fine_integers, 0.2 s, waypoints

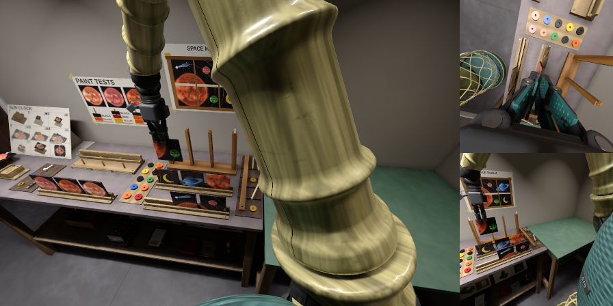R 740 -202 296, 2 2 -100, 69 -73 0, 7. Base. Head -38 37. Camera 119 -54 661, 63 -49 -60, -62 -79 0
74009,-20165,29564,-29082,-11555,-492,666,0,0,0,-6635,6464

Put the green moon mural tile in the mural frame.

75128,-24801,31550,-29124,-11571,-498,0,7,0,0,-6632,6462
